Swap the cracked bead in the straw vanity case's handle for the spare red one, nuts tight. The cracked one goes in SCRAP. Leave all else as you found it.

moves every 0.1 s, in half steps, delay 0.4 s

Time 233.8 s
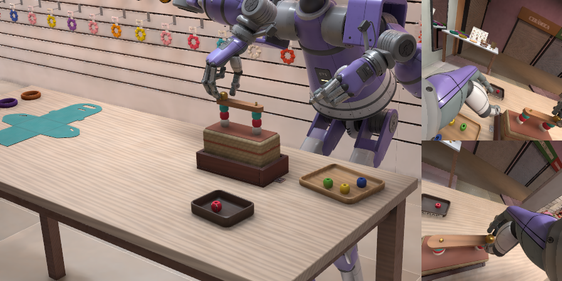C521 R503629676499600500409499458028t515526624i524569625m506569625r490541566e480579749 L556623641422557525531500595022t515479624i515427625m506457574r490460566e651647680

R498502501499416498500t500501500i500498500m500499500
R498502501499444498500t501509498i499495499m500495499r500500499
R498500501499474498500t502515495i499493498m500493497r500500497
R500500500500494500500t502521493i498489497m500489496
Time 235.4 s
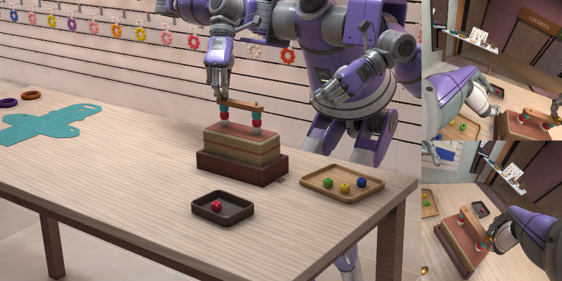C521 R503629676500600500466500406016t513532624i523561625m506563625r490542559e469585763 L556623641422557525531500595022t515479624i515427625m506457574r490460566e651647680

Rt503510497m499491497
Rt504511497i499497499r500501498
R500502500501502502500t504512496i499496499m499490496
R500502500501516502500
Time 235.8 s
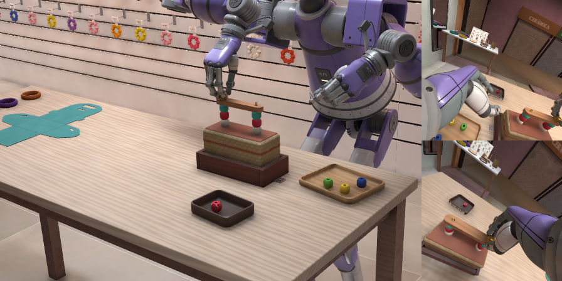C521 R503629676500600499430500428014t514533624i523560624m507564625r490541561e475580755 L556623641422557525531500595022t515479624i515427625m506457574r490460566e651647680

R500502500502530499500
R498502501502544499500
R501502502500554500500
R501502502500558500500t505513496i499495499r500500499e538494459
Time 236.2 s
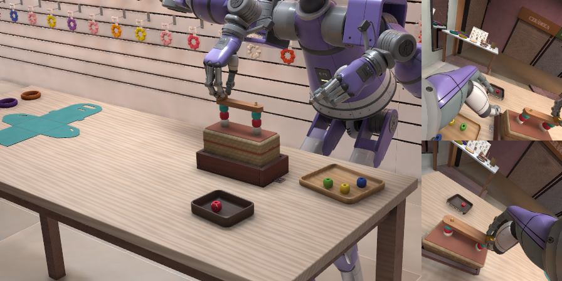C521 R503629676500600500429499430013t514534623i523560624m506563625r490542559e476580754 L556623641422557525531500595022t515479624i515427625m506457574r490460566e651647680

R500504500502554499500
R501504502502534499500
Rt504508498i499499499
Rt503502500i499501500m500494498r500500501
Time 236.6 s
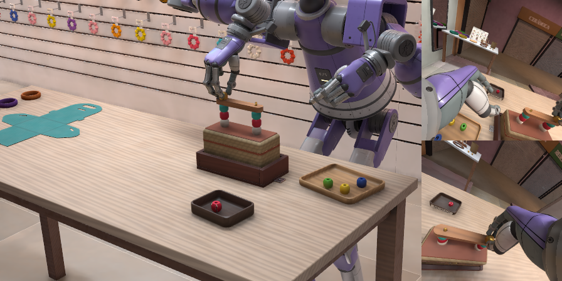C521 R503629676500600499409499458012t514535623i524559624m506563625r490542559e482579747 L556623641422557525530500595022t515479624i515427625m506457574r490460566e651647680

hold
R500500500500500500500r500499503
hold
Rt503504499m500495499
